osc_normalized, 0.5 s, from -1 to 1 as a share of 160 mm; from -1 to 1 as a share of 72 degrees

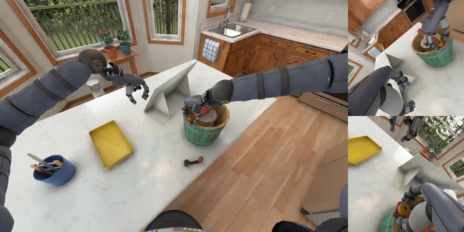R 516 -96 223, 0 -1 -100, 79 61 -1, 35, tips 15 22 124, 24 72 126, 7 72 125, -10 40 66, -21 40 59. L 569 134 293, 0 0 -100, -64 77 0, 34, tips 15 -23 124, 23 -71 126, 6 -71 126, -10 -40 67, -22 -39 60. Base. Head -2 48. Camera 129 -2 663, 67 -2 -74, -4 -100 0

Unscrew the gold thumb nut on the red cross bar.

[0.008, -0.001, 0.003, 0.003, 0.002, -0.666, 0.26, 0.000, 0.000, 0.000, 0.000, 0.000, 0.000, 0.000, 0.000, 0.000, 0.000, 0.000, 0.000, 0.003, -0.007, 0.009, 0.000, 0.000, 0.000, 0.000, 0.000, 0.000, 0.29, 0.000, 0.000, 0.000, 0.000, 0.000, 0.000, 0.000, 0.000, 0.000, 0.000, 0.000, 0.000, 0.000, 0.000, 0.000, 0.000, 0.000, 0.000, 0.000, 0.000]
